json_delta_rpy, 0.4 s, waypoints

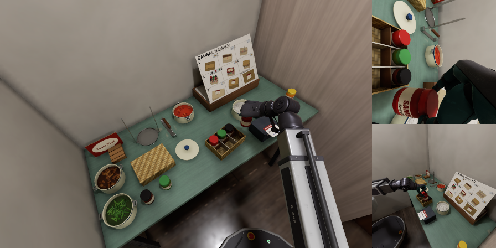R 532 -447 197, 27 -49 -83, 87 49 -1, 23, tips 15 15 122, 15 74 123, 7 32 70, -8 28 65, -17 31 56. Base. Camera 320 120 847, 49 -40 -77, -72 -68 -11

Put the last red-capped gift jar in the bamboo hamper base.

{"arm": {"position": {"x": 10.9, "y": 43.5, "z": -20.6}, "rotation": {"roll": 0.5, "pitch": -0.1, "yaw": 7.3}, "grip": 0.09, "thumb": {"thumb_x": 0.6, "thumb_y": 12.2, "thumb_z": -2.1}, "index": {"index_x": 1.6, "index_y": -13.1, "index_z": -1.7}, "middle": {"middle_x": -0.1, "middle_y": 0.0, "middle_z": 0.6}, "ring": {"ring_x": -0.2, "ring_y": 0.2, "ring_z": -0.8}, "little": {"little_x": 0.7, "little_y": 0.1, "little_z": 1.6}}}
